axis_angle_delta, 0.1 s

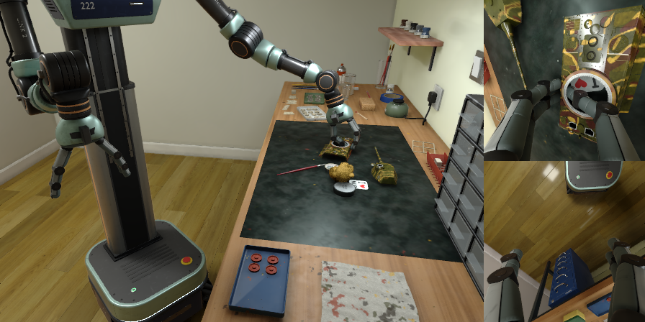R 433 -237 144, 0 0 -100, 0 100 0, 126, tips 0 -75 146, 12 74 147, -12 74 147. L 552 579 20, 42 10 -90, -83 -36 -42, 4, tips 0 10 145, 12 -11 147, -12 -11 147. Camera 1142 -403 510, -69 57 -45, 65 76 -2

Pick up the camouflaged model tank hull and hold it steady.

right position: 0.0 0.0 0.0
left position: 0.0 0.0 -0.2; rotation: -0.66 0.70 0.26 0.1; gripper: 0.0; thumb: 0.0 -0.6 -0.3; index: 0.0 0.7 -0.3; middle: 0.0 0.7 -0.3
